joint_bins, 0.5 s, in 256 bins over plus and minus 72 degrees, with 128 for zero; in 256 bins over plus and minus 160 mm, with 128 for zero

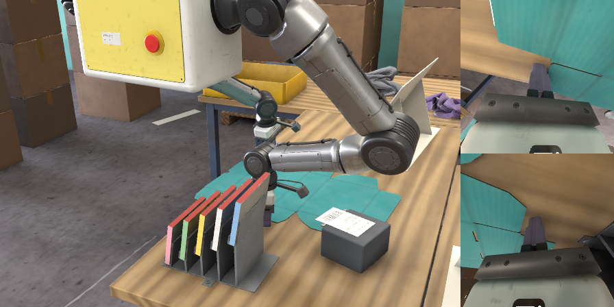R joints 23 39 -95 115 21 -75 148, 180 -141 852, 0 0 -100, -86 -50 0, 0. L joints 55 3 -97 37 64 -49 -43, 609 73 854, 21 0 -98, -98 0 -21, 0. Torso joints 563. Base. Camera -806 -699 1535, 77 51 -40, 54 -84 -3

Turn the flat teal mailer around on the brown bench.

131 128 126 128 130 128 119 0 130 141 122 152 126 122 150 0 129 128 128 128
